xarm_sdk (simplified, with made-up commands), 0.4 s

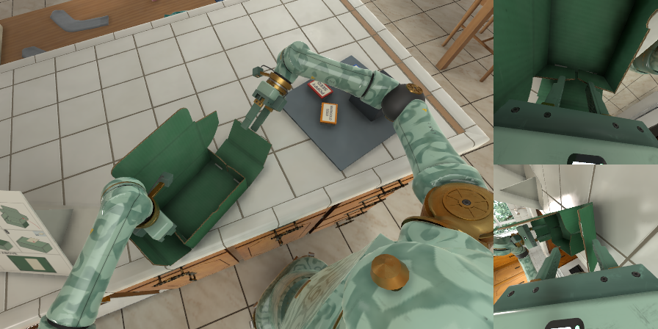R 538 -209 1037, -1 83 -55, 5 -55 -83, 61. L 506 141 1004, 2 -1 -100, -100 -6 -2, 40. Base. Camera 236 64 1648, 33 -27 -91, -71 -71 -5
right.set_servo_cartesian([538.2, -208.7, 1036.9, -123.5, -2.2, 2.4])
right.set_gripper_position(471)
left.set_servo_cartesian([505.9, 141.0, 1004.1, -178.9, -0.6, -86.4])
left.set_gripper_position(309)
base.move(0.0, 0.0, 0.0)

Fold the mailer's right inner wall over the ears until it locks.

right.set_servo_cartesian([539.0, -211.3, 1020.9, -118.3, -0.2, 2.6])
left.set_servo_cartesian([506.4, 141.1, 995.9, -178.8, -0.5, -86.4])
left.set_gripper_position(306)
base.move(-0.1, 0.0, 0.0)
